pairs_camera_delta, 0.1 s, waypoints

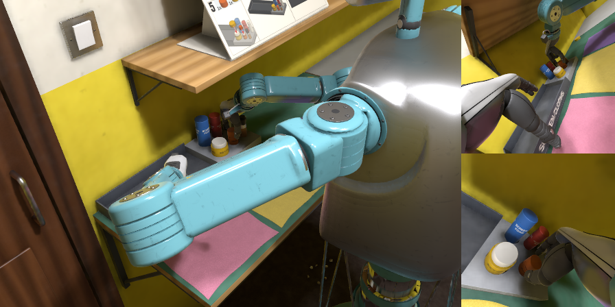R 4 -72 1331, 5 76 64, -50 -54 68, 25, tips 15 19 124, 15 75 125, 6 44 74. L -118 79 1079, 5 52 85, 12 84 -52, 96, tips 15 12 123, 21 -106 124, 4 -106 125. Base. Camera 813, -9 -80 -60

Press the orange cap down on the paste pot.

R: position x=-1 y=-12 z=-9 rotation rx=+0.1 ry=-0.1 rz=+0.3 grip=-1 thumb thumb_x=+0 thumb_y=-1 thumb_z=+0 index index_x=+0 index_y=-1 index_z=+0 middle middle_x=+0 middle_y=+0 middle_z=+0 | L: position x=+0 y=+0 z=+0 rotation rx=+0.0 ry=-0.3 rz=-0.3 | base forward=+0 left=+0 turn_left=+0.0
